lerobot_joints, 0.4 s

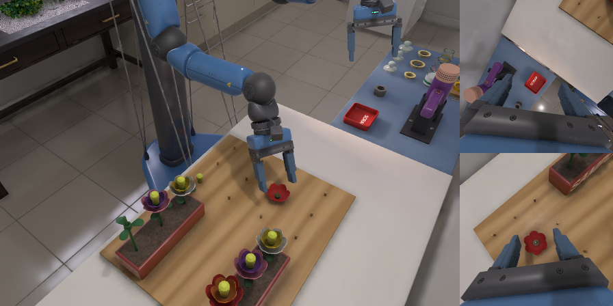R joints 8 7 90 -15 -66 -153, 588 -341 74, 48 -31 -82, -54 -84 0, 66. L joints -17 33 91 0 -106 131, 632 43 253, 29 -10 -95, -89 -40 -23, 94. Torso joints 742. Base. Camera 807 -846 711, -41 58 -71, 81 58 0
{"right_j1.pos": 8.1, "right_j2.pos": 7.5, "right_j3.pos": 90.4, "right_j4.pos": -15.0, "right_j5.pos": -66.1, "right_j6.pos": -152.9, "right_grip.pos": 71, "left_j1.pos": -17.3, "left_j2.pos": 32.6, "left_j3.pos": 91.4, "left_j4.pos": 0.5, "left_j5.pos": -106.3, "left_j6.pos": 130.5, "left_grip.pos": 100, "t1.pos": 741.5, "forward.pos": 0.0, "left.pos": 0.0, "turn_left.pos": 0.0}

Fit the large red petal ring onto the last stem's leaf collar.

{"right_j1.pos": 7.5, "right_j2.pos": 7.6, "right_j3.pos": 88.5, "right_j4.pos": -14.8, "right_j5.pos": -64.2, "right_j6.pos": -153.6, "right_grip.pos": 71, "left_j1.pos": -17.3, "left_j2.pos": 32.6, "left_j3.pos": 91.4, "left_j4.pos": 0.5, "left_j5.pos": -106.3, "left_j6.pos": 130.5, "left_grip.pos": 100, "t1.pos": 741.5, "forward.pos": -0.1, "left.pos": -0.2, "turn_left.pos": 0.0}
